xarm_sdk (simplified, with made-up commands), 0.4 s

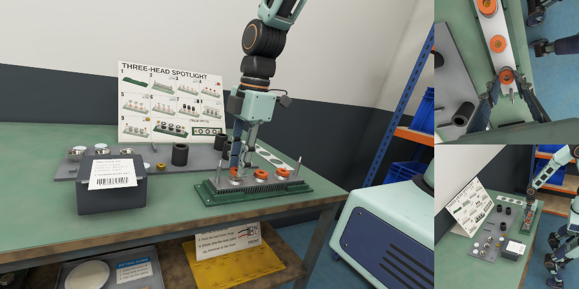R 382 117 80, 0 -1 -100, -100 0 0, 34. Base. Camera -16 397 291, 83 -45 -33, -42 -90 15
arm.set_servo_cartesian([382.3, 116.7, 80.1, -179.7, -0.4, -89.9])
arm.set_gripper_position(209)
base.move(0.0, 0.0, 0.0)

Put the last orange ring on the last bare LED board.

arm.set_servo_cartesian([382.0, 114.7, 69.4, -180.4, -0.2, -89.5])
arm.set_gripper_position(115)
base.move(-0.1, 0.0, 0.0)
